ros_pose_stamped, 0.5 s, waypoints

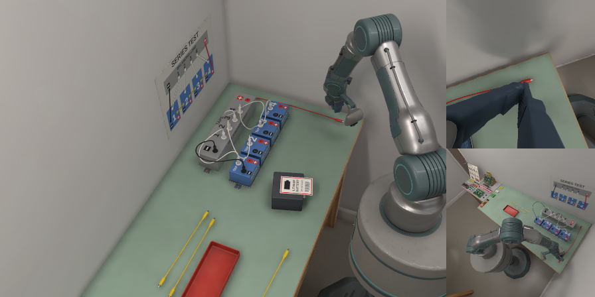R 457 -468 88, 5 -37 -93, -88 43 -21, 0. Camera -12 893 1447, 41 -52 -75, -83 -56 -7
pose: {position: {x: 0.4570, y: -0.4676, z: 0.0876}, orientation: {x: 0.506, y: -0.842, z: 0.173, w: 0.077}}
gripper: {position: 0.0000}

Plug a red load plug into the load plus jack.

pose: {position: {x: 0.4605, y: -0.4850, z: 0.0806}, orientation: {x: 0.153, y: -0.972, z: 0.178, w: 0.006}}
